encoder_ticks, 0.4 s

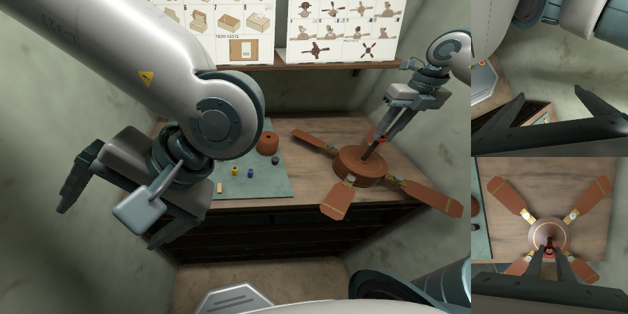R joints 84 83 -67 102 -87 106 37, 473 -587 188, 0 0 -100, -31 -95 0, 28. L joints 130 4 -96 136 -40 101 -79, 277 147 290, 2 71 -70, 30 67 68, 128. Torso joints 715. Base. Camera 133 -19 560, 67 -13 -73, -19 -98 0
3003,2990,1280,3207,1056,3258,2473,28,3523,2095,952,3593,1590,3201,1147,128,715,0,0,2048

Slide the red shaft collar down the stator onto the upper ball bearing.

2986,2992,1273,3207,1046,3230,2469,0,3523,2095,952,3593,1590,3201,1147,128,715,0,0,2048
